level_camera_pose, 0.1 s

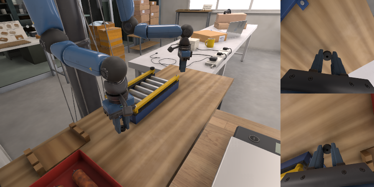R -81 392 417, 0 100 0, -81 0 -58, 24. L 249 385 912, 0 100 0, -2 0 100, 25. Base. Camera 435, -2 52 85, 100 4 0
R480598354500600500419500442024 L562596478500600500498500600025 B500500500

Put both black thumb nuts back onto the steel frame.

R480589354500600500422500438015 L562587478500600500457500590015
